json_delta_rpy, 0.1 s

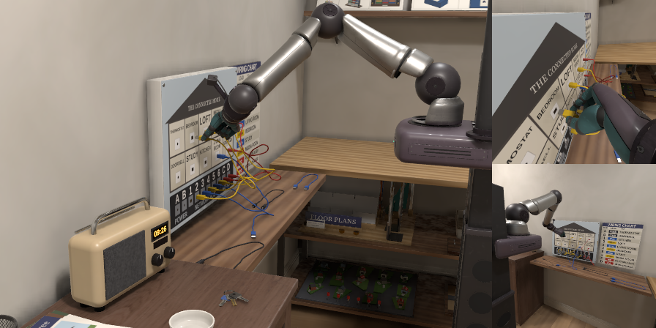R 698 80 307, 70 -4 -71, 0 -100 5, 3, tips 16 35 124, 16 60 125, 7 45 63, -10 43 56, -22 42 50. Base. Camera 57 1600 624, 31 -92 -24, -95 -32 1

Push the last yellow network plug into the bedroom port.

{"arm": {"position": {"x": 0.6, "y": 0.2, "z": -0.1}, "rotation": {"roll": 0.1, "pitch": 0.5, "yaw": 0.0}, "grip": 0.00}}
